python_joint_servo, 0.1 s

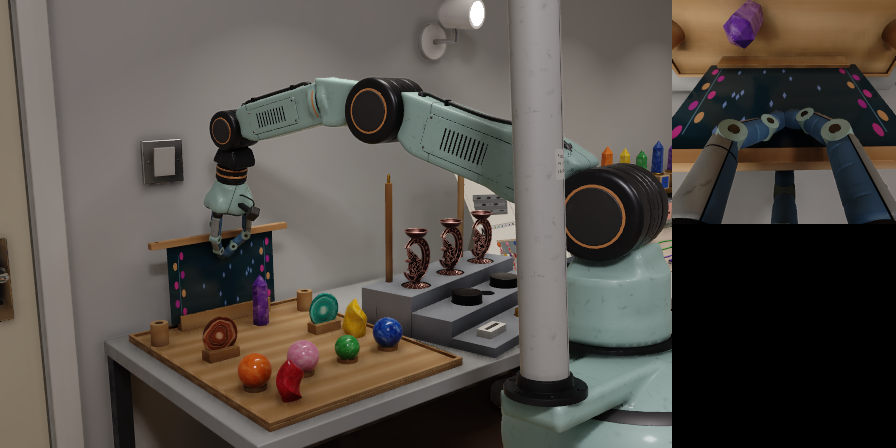R joints -13 60 38 -4 63 -46, 741 152 155, 26 0 -97, 48 86 13, 0, tips 0 -5 146, 6 3 146, -10 7 146. Torso joints 319. Base. Camera -535 857 469, 78 -60 -18, -62 -79 -2
arm.servo_j([-0.220, 1.053, 0.657, -0.076, 1.106, -0.802])
arm.gripper.move(0.000)
arm.move_thumb(0.000, -0.005, 0.146)
arm.move_index(0.006, 0.003, 0.146)
arm.move_middle(-0.010, 0.007, 0.146)
torso.move(0.319)
base.move(0.000, 0.000, 0.000)

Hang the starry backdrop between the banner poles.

arm.servo_j([-0.221, 1.040, 0.624, -0.075, 1.150, -0.806])
arm.gripper.move(0.011)
arm.move_thumb(0.000, 0.011, 0.135)
arm.move_index(-0.014, -0.008, 0.130)
arm.move_middle(0.012, -0.007, 0.131)
